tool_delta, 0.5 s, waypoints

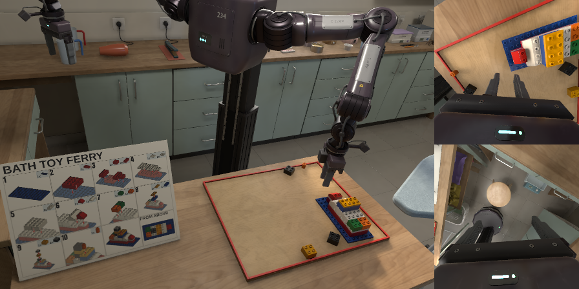R -511 417 1070, 0 100 0, -80 0 61, 110. L 428 683 808, 1 100 0, -10 0 -99, 31. Base. Camera 779, 5 57 82, 100 -8 0

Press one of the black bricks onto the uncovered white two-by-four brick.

R501500500500500500500 L403378541500499566500 B500500500
